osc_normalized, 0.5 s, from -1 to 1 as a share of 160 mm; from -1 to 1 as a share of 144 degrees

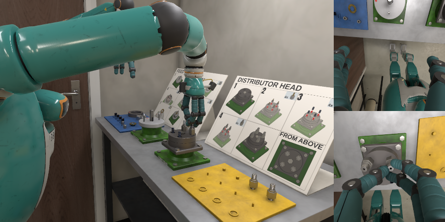R 559 -88 132, 0 2 -100, -4 -100 -2, 0, tips 0 -9 145, 12 10 147, -12 0 143. L 432 173 275, 0 0 -100, 0 -100 0, 126, tips 0 75 145, 12 -74 147, -12 -74 147. Base. Camera 109 -726 355, 48 85 -23, 87 -49 2

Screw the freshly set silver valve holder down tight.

[0.003, 0.012, -0.004, 0.000, 0.000, -0.136, 1.00, 0.000, 0.000, 0.000, 0.000, 0.000, 0.000, 0.000, 0.000, 0.000, 0.000, 0.000, 0.000, 0.000, 0.000, 0.000, -1.00, 0.000, 0.000, 0.000, 0.000, 0.000, 0.000, 0.000, 0.000, 0.000, 0.000, 0.000, 0.000]
